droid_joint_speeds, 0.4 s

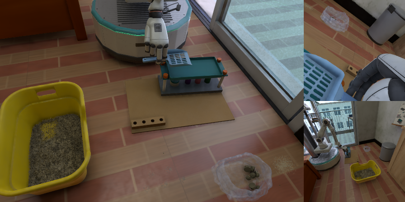R joints -5 34 143 18 -38 7, 480 36 214, -2 -2 -100, 100 -2 -2, 17, tips 22 46 176, 33 83 178, 9 85 178, -14 60 79, -31 60 72. Torso joints 24. Base. Camera 1289 -137 895, -61 11 -78, 14 99 4

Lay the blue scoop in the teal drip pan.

[-0.71, 0.06, -0.20, 0.83, 0.13, -0.21, 0.98, 0.000, 0.000, 0.000, 0.000, 0.000, 0.000, 0.000, 0.000, 0.000, 0.000, 0.000, 0.000, 0.000, 0.000, 0.000, 0.000, 0.000, 0.000, 0.000]
